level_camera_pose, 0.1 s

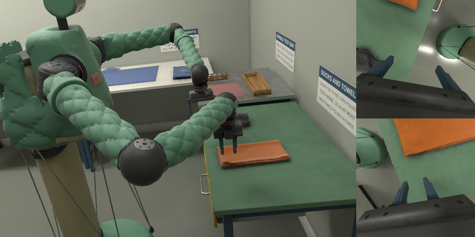R 128 669 1067, 0 100 0, 100 0 1, 39. L 52 653 1420, 0 100 0, -100 0 -9, 110. Base. Camera 1617, -5 43 90, 99 11 0
R532667517500600500600500501039 L513663605500600500400500491110 B500500500

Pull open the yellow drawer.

B449478501
